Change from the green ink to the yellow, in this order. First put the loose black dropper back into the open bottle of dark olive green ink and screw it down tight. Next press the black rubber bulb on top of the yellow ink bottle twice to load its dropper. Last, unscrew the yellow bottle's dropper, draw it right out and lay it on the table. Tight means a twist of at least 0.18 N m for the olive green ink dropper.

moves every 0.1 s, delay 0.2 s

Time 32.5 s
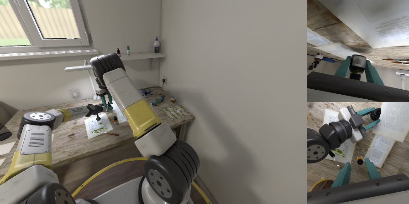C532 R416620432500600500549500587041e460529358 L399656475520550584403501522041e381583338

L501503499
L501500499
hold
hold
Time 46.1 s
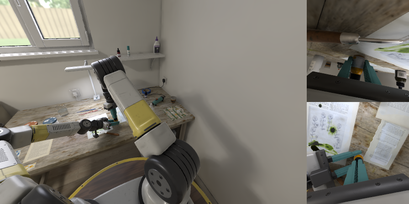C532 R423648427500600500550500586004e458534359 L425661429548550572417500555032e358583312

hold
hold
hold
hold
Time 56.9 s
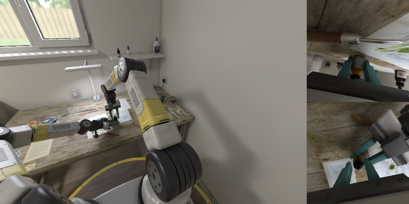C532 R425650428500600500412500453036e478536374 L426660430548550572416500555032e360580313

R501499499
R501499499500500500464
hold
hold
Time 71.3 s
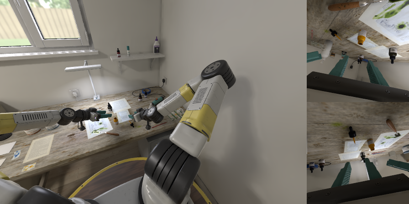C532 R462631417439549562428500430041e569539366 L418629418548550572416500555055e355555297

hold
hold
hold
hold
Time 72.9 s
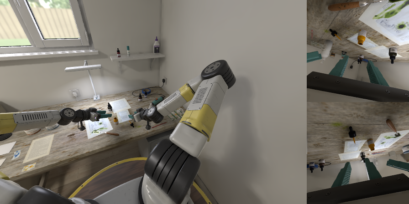C532 R462631417439549562428500430041e569539366 L418629418548550572416500555055e355555297

hold
hold
hold
hold
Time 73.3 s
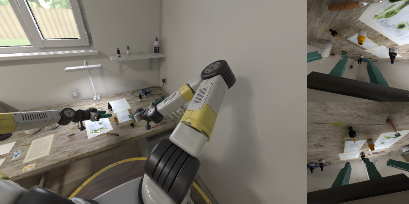C532 R462631417439549562428500430041e569539366 L418629418548550572416500555055e355555297

done
